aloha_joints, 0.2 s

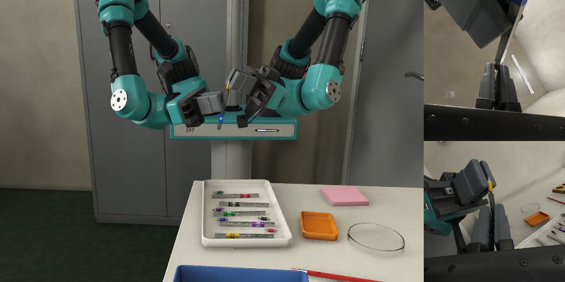R joints 6 50 95 107 72 36, 687 -68 195, 49 84 22, 87 -45 -20, 6. L joints -4 51 94 122 71 -142, 704 -31 245, 54 -78 31, 83 44 -34, 5. Camera 1480 -79 347, -96 0 -29, 0 100 0
[-0.073, 0.892, 1.641, 2.137, 1.239, -2.472, 0.05, 0.098, 0.866, 1.660, 1.872, 1.264, 0.621, 0.06]

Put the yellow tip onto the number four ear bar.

[-0.062, 0.928, 1.547, 2.004, 1.308, -2.332, 0.00, 0.097, 0.867, 1.659, 1.872, 1.267, 0.621, 0.00]
